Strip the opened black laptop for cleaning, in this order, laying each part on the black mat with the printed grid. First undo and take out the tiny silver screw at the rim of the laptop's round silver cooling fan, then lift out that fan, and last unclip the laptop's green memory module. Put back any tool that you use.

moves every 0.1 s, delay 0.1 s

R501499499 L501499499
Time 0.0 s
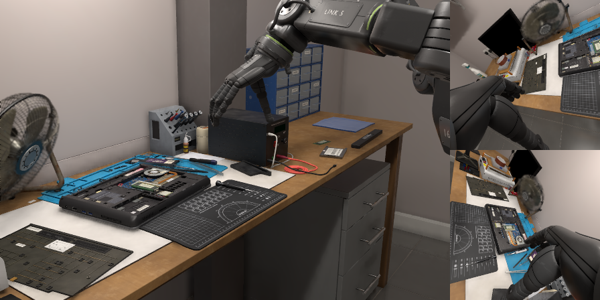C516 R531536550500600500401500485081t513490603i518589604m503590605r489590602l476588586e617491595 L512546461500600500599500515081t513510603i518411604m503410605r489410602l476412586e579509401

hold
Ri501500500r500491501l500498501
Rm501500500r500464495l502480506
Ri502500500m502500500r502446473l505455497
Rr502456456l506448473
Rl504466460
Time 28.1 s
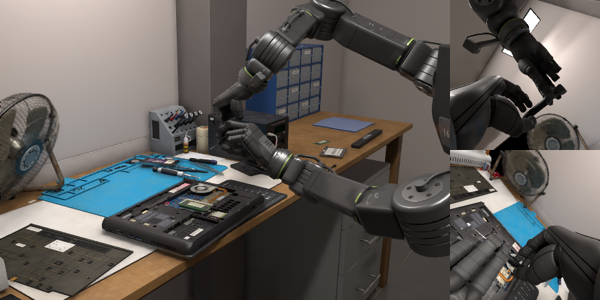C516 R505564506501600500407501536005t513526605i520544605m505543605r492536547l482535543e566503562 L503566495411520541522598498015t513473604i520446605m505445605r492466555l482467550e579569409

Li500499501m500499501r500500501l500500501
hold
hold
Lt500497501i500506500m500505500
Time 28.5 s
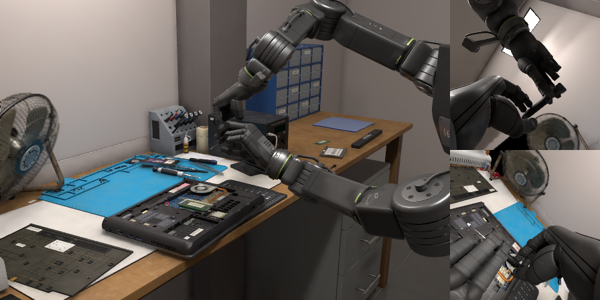C516 R505564506501600500407501536005t513526605i520544605m505543605r492536547l482535543e566503562 L503566495411520541522598498018t513475604i520445606m505445605r492466556l482467550e579569409

Li500507500
Lt500495500i500507499m500506499
Lt500494500i500507500m500506500
Lt500494500i500502500m500505500
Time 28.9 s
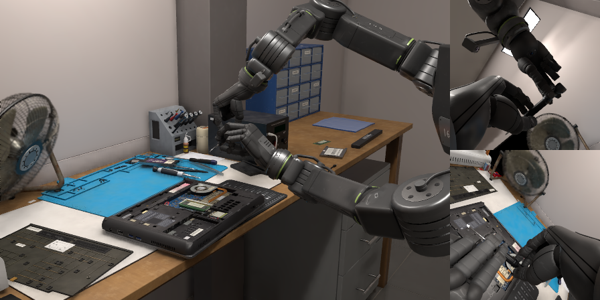C516 R505564506501600500407501536005t512526605i520544605m505543605r492536547l482535543e566503562 L503566495411520541522598498009t513472605i520451606m505450605r492466556l482467550e579569409

Lt500498499i500503499m500501500
Lt500492497i499505497m500502498r500500499l500500499
Lt501487495i498508497m499504497r500500497l501500498
Lt501483494i498509497m499506497
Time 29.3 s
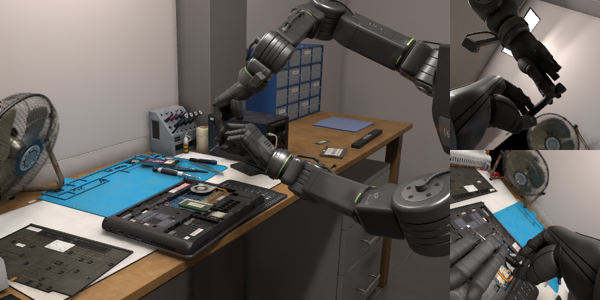C516 R505564506501600500407501536005t513526605i520544605m505543605r492536547l482535543e566503562 L503566495411520541522598498007t513471605i520452606m506451605r492466555l482467550e579569409

Li498509497l501500498
Li498510496m500507497r500500498l501500498
R501499500500500501500 Lr500500498
Lr500500498l500500498
hold
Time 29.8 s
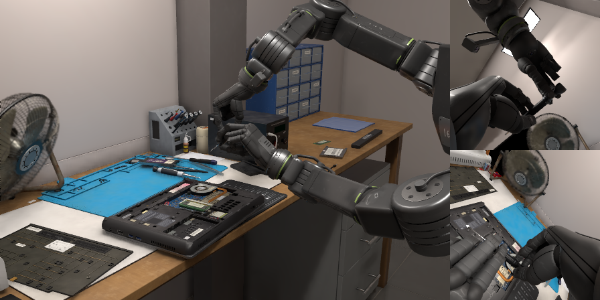C516 R505564506501600500407501536005t512526605i520544605m505543605r492536547l482535543e566503562 L503566495411520541522598498006t513471605i520452606m505452605r492466552l483467547e579569409

Lr500500498l500500498
R501499499
Rt502514496i498493497m500494497
Rt501505499i499498499m500498499 Lr500499498l500499498
Rt500499500i500501500m500501500
Rt500499500i500501500m500501500
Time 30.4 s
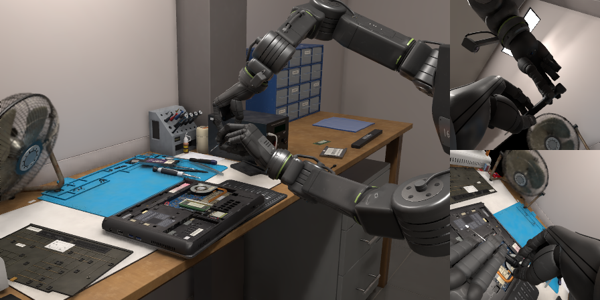C516 R505565506500600500407501536007t512525605i520544605m505544605r492536547l482535543e566503562 L503566495411520541522598498006t513471605i519452606m505452605r492466549l482467544e579569409

Rt500498500i500502500m500502500
Rt500498500i500503500m500502500 Li499509497r500499499l500499499
Rt500496499i500507500m499507500r500499501l500500501
Rt500493499i500512500m500512500l501498502
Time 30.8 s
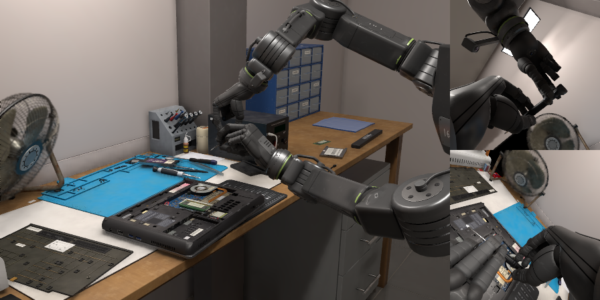C516 R505564506500600499407501536011t512523605i520546605m505546605r492536547l482535543e566503562 L503566495411521541522598498006t512471605i520453606m505452605r492465548l482466543e579569409

Rt501495499m500511500r500498505l500499503
Rt501499500r500499503l501498504
Rt500502500r500499503l500499505
Rr500500504 Lt503484495r499499499
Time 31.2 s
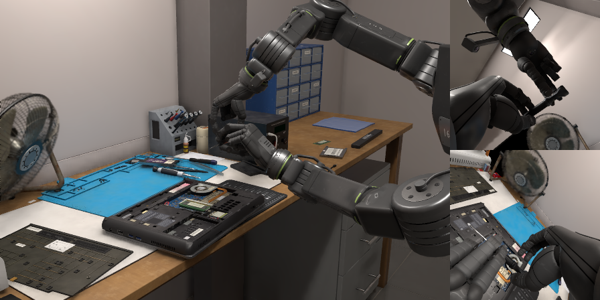C516 R505564506500600499407501536028t513517604i520558605m505558605r492534550l482533546e566503562 L503566495411521541522598498006t512471605i520453606m506452605r492465547l482465542e579569409

Rt500502500
Rr500500503
R501498500l500500501
R501493500r500500501e502493497
